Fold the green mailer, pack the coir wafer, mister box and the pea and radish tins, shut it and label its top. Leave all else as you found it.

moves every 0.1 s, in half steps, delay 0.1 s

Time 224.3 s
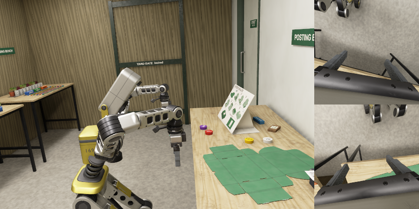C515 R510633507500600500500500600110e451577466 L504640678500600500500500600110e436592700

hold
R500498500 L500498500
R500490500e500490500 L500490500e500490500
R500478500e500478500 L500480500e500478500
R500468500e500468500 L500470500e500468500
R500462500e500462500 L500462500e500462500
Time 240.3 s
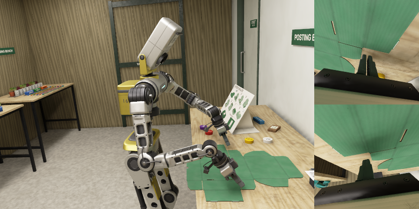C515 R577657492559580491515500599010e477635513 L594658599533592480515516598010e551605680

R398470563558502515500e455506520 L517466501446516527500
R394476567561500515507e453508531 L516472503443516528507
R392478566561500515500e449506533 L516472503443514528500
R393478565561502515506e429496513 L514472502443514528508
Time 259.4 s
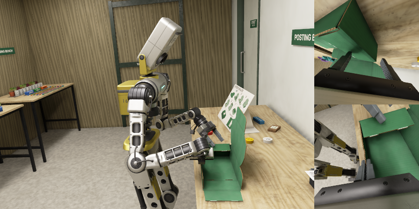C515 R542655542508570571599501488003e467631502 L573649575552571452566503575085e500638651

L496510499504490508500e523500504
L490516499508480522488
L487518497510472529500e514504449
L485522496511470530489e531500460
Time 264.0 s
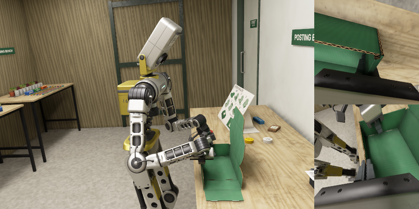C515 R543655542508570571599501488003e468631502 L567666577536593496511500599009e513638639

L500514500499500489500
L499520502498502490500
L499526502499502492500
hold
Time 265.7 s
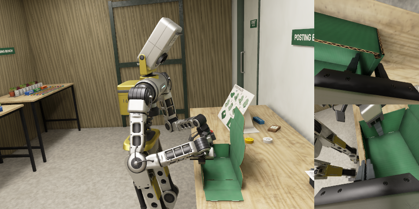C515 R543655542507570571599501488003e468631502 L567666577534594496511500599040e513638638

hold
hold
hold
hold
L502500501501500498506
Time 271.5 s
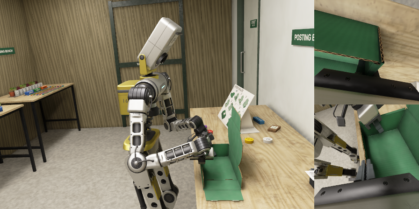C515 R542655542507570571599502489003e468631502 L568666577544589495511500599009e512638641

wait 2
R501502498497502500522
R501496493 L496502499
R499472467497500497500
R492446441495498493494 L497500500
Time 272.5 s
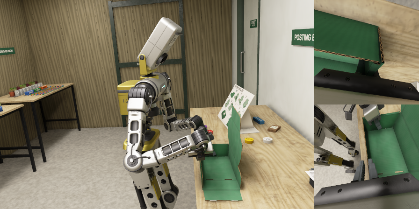C515 R538644526509579561599488500012e464621488 L568666578543590495512500599009e512638642

R480500462462472473500 L521498518500506500500
R481502466462472473494 L525500521500506500500
R484514479463470472500 L525500523500508500500e518494528
R489532491468468473500 L528500526500508500500
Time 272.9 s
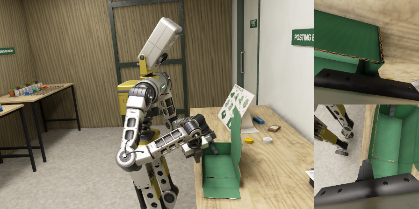C515 R534644518516591538592473527000e457615483 L573665582543590493518500598009e516637647

R495564512477466478500 L529500527498508499500
R509582526486464483500 L531500526498508499500
R543558523491466489500 L529498524500508500500
R577520517492470494500 L529500524500508500500
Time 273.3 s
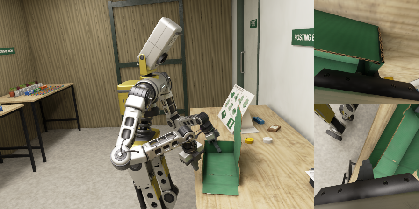C515 R535658521521593529577466554000e457617485 L579665587543590490524500597009e519636652

R593502529494472498500 L528500523500508500500
R591500550496472499500 L523500522499510502500
R576498569498470499500 L519500518497510500500
R557498579498468499500 L516500516498508499500
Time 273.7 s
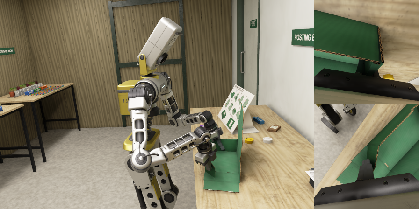C515 R554659529516594529563467571000e481624490 L585665592542590488529500596009e521635657

R534502584498468499500 L511502509
R516504584500466497500 L506504505500504500500
R490504578501464498500 L503504503
R472502565500466497500 L500502500500502500500
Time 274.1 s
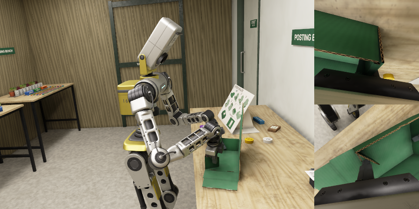C515 R560659546509594531542468585000e493626498 L587666594542590486532500595009e522634658

R476500538500480497500
R491492514
R503452497503500500500
R511412483503500497500e531476479
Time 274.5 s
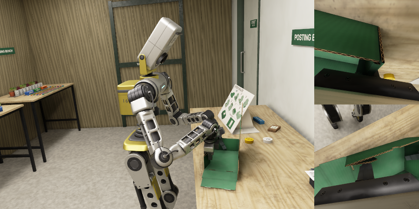C515 R557658553506594532531468589000e495626499 L587666594542590485533500595009e522634659

R518424447505502488500e504462446
R522460414508504478500e460464430
R525490393512504471500
R527504387514504468500
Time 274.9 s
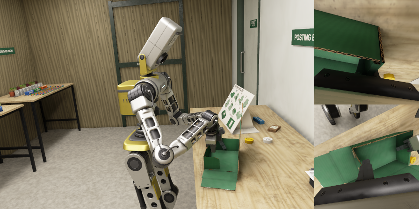C515 R561644540518591536528460587000e489619486 L587666594542590485532500595009e522634658

R528510385513506466500
R530512387511506468500
R539520397510506472500
R556532411506504477500
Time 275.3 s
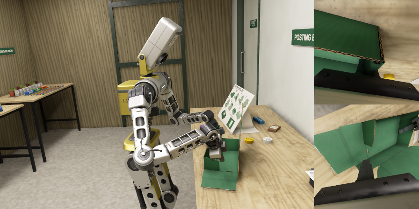C515 R567647515540581543520446582000e474614480 L587666594542590485532500595009e522634658

R576548441503502487500
R588556472
R582546527
R560530569
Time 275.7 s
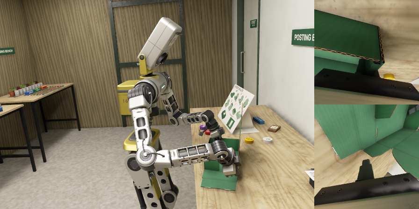C515 R583657505547576545517442580000e486619485 L587666594542590485532500595009e522634658

R499514567
R440504544
R423502545493502499500
R438502565486504498500
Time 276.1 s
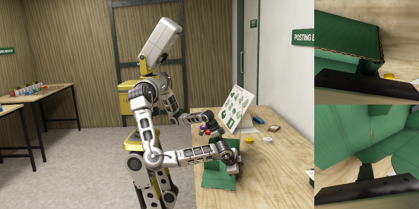C515 R579659517548576544517443581000e480621487 L587666594542590485533500594009e522634659

R467502580481506497500
R490502580480506496500e505534544
R515500575477506496500e531536557
R532500568477506496500e549530560
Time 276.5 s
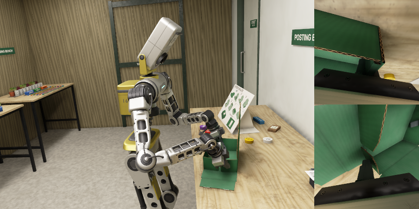C515 R574660533551581530519455587000e480627495 L587666594542590485533500594009e522634659

R552498554480506496500
R560498537486504498500
R541498519493502499500
R515500507
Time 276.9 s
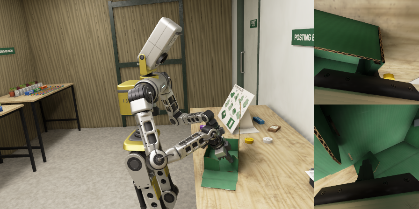C515 R585659543553583517522466592000e492630505 L587666594542590486532500595009e522634658

R501500498
hold
hold
R493442499497500500500 L499500502499500502500
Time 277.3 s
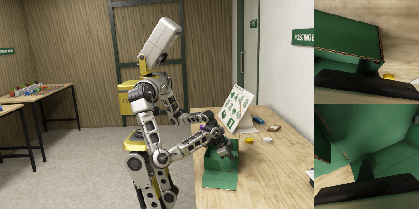C515 R585659543553583517522467592000e492630505 L587666594542590486532500595009e522634658

R483390496496500502500 L499500502495500503500
R462392476505498509500 L500500503489502504500
R441426453519496518500 L502502501485502506500
R429446435528496523500 L502500501485500506500
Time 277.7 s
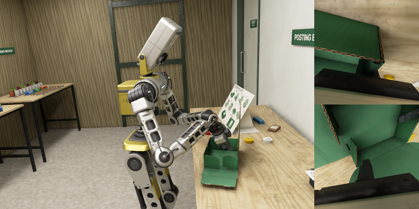C515 R577639538548585522523464590000e494626499 L587666595540589479533508594009e521634660

R426460430530496523500 L500500503485498506500
R431480421534496518500 L500500503488500505500
R440496413536496510500 L500500500492500504500
R450518404537498500500
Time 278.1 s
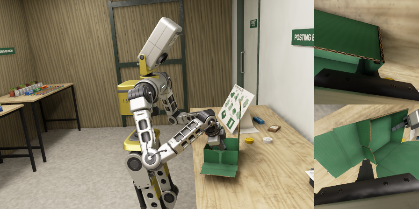C515 R563634522537582544526446580000e479622489 L587666595537588471532517593009e519634663

R461534400536500491500e416500497
R467544396536500488500e438504508
R469550401533500489500e464504509
R476574423522500492500
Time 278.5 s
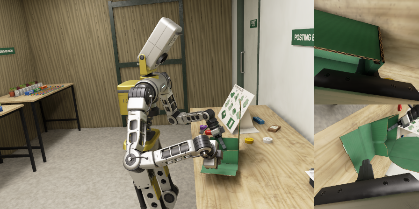C515 R555643500543564564521425562000e465623489 L587666595537588471532517593009e519634663

R485596459511500496500
R505594519
R521576565
R518542557499500502500
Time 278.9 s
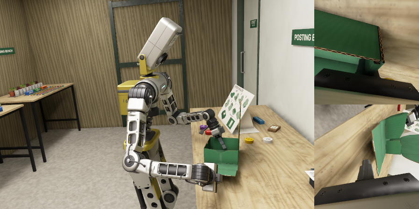C515 R555661501544560567519421558000e466627495 L587666595537588471532517593009e519634663

R508512522
hold
R500500500
R500492503
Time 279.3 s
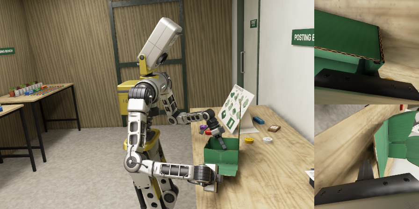C515 R556663504544560567520421558000e466628496 L587666595537588471532517593009e519634663

R505454512
R508420522501500498513
R508438522507500498500 L500500500506500500500
R504478517511500496519 L500500500511500496500
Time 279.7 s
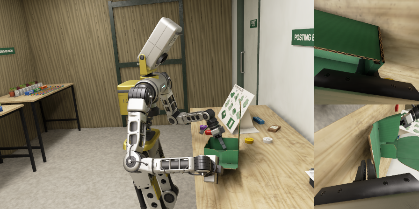C515 R557651508544559568519420557013e466627495 L587666595537589472532516593009e520634662

R504504511515500494500 L500502497517500496500
R502512510518500494513 L500502497518500494500
R507510519517500496500 L498502499518500494500
R511502533514500496513 L500502500514500496500
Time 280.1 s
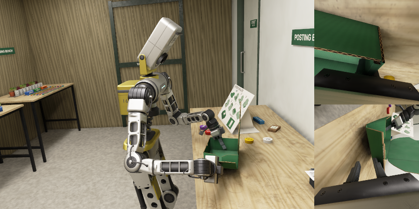C515 R558653511546549574516413547037e467629498 L587666594541590482532505595009e521634659

R514488543 L500500500510500498500
R515476547501500498503
R517476548500500500500
R517482554503500500503
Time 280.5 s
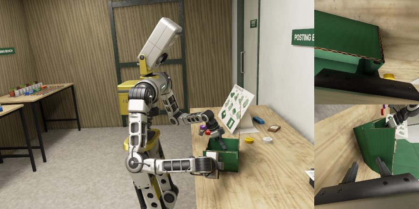C515 R562649520547546575515412545053e468631502 L587666594542590485532500595009e522634658

R518488557
R516490555
R514494543
R511498530497498500500
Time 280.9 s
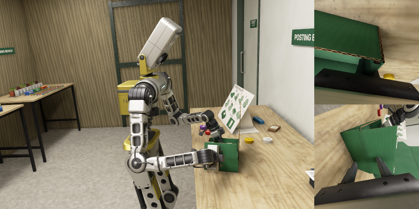C515 R565647531547545576515411544055e470633505 L587666594542590485532500595009e522634658

R509502526
R508502525496500502500
R507502526
R508504525493500502500
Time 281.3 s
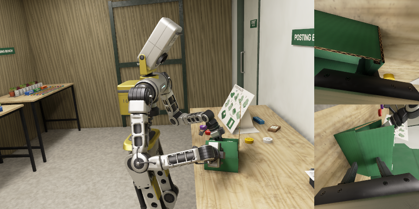C515 R567647536546548575516413546055e471633507 L587666595542590485532500595009e522634659

R506510524475500508500e516500503
R505516519457500514497
R504518514450500516500
R504520508452500517497
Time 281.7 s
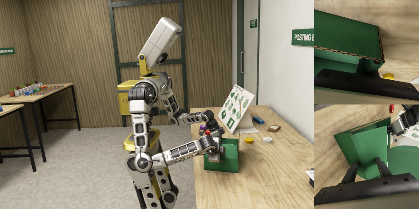C515 R568650540541569560522429567053e476633505 L587666595542590486532500595009e522634659

R502522507460500513500 L498500496
R502522504468500510500
R500522503474500509500
R500522500475500511495
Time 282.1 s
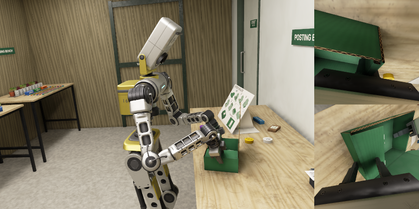C515 R569653541535585540528450582051e483631504 L587666595542590486532500595009e522634659

R500522500474500509500
R499526502472500508494
R500526500471500510500
R499528502470500511490
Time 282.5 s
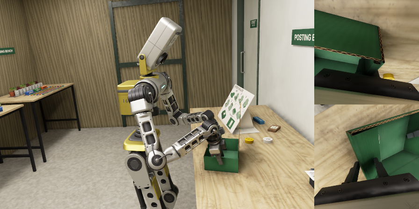C515 R569656540529593521531470590042e489631505 L587666595542590486532500595009e522634658

R498536499460500516490
R498540499453500515504
R497536495465500504500
R495528488483500489505
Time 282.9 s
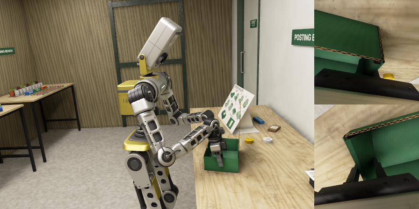C515 R568663540521597493532499595039e497630508 L587666594542590485532500595009e522634658

R493518481494500482500
R493514484494500482460
R498510490496500489460
R498506490497500497467
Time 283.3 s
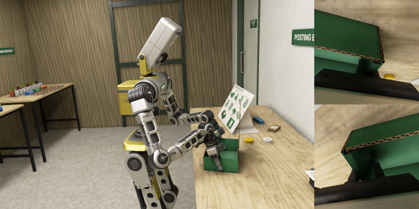C515 R567665538533594491532498595026e490631505 L586666594542590485532500595009e522634658

hold
R498508493496500502490
R500510494494500498490
R500514494491500495490
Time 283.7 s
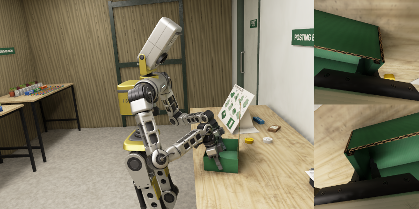C515 R567665537535593491532497595020e489631505 L586666594542590485532500595009e522634658

R500520494492502494490
R500524497492500494491
R500528497494500495500
R500532497494500495504
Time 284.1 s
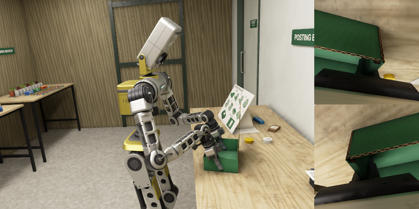C515 R567665537541590487532499595017e487631504 L586666594542590486532500595009e522634658

R501532493485500496500
R503522487478500498515
R503520484473500498500
R504522485473500495500
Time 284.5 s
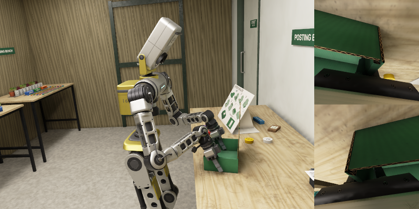C515 R567666535543587477531510594036e487631505 L586666594542590486532500595009e522634658

R505524488480500496500
R504524493491502498495 L503502503502500501521
R501512498504504501500
R499500502514504502496 L503500500
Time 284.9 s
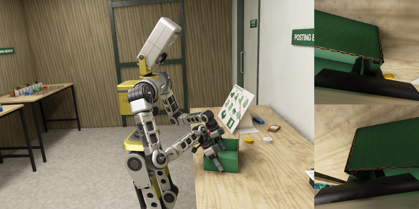C515 R567666535542587475530512594032e488631506 L587666595542590486532500595030e522634658

R500492506520504504500
R499490510522504505500
R499492510515502504500
hold
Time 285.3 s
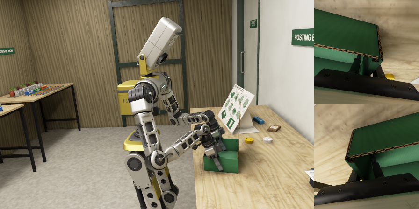C515 R567664537539591487532500595030e487631505 L587666594541590486532500595030e522634658

R501498498
hold
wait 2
R497506500503500505500
R497510500504500511470
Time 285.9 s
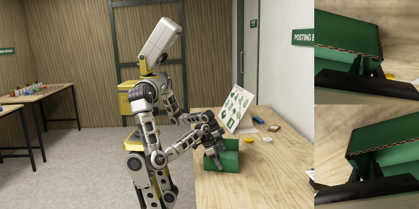C515 R567664537538591487532500595030e488631505 L587666594541590486532500595030e522634658

hold
hold
hold
R499502502500500500497
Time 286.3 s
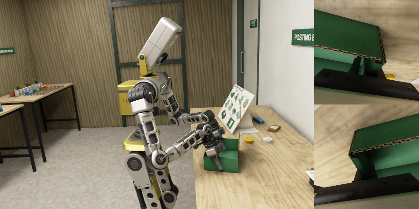C515 R567665537534593488532500595009e489631506 L587666594541590486532500595030e522634658

R497506500
R496512502498500496500
R493516502498500493500
R493522502496500492505
R494526500496500492500
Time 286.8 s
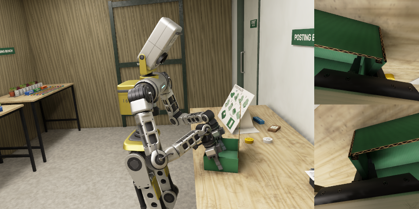C515 R567666537537592488532500595010e487631506 L587666594541590486532500595030e522634658

R494526500496500492500
hold
hold
hold
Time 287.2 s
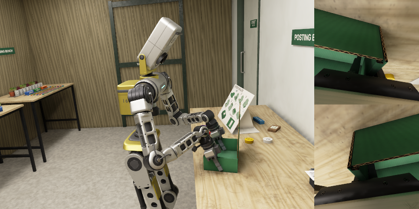C515 R567667537541590486532500595010e485632505 L587666594541590486532500595030e522634658

R500500500500500500500
hold
hold
hold
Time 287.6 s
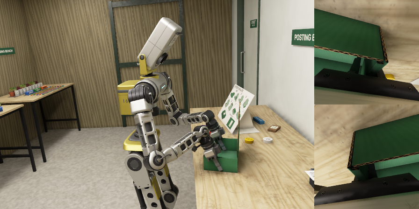C515 R567667537541590486532500595009e485632506 L587666594541590486532500595030e522634658

R501500498500500500521
hold
hold
hold
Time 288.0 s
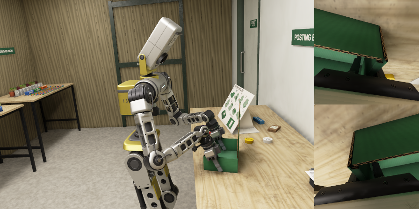C515 R567667537541590486532500595030e486632505 L587666594541590486532500595030e522634658

hold
R497490500
R494472500500500503500
R496472502502498504500
hold
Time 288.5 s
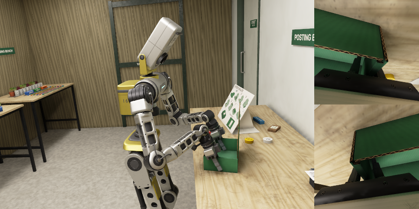C515 R566663537540591487532500595030e487631505 L587666594541590486532500595030e522634658

R500498500
hold
R500498500
R500470500500500503500 L499464502500500503500
R499432502500500506500 L495414503502500510500
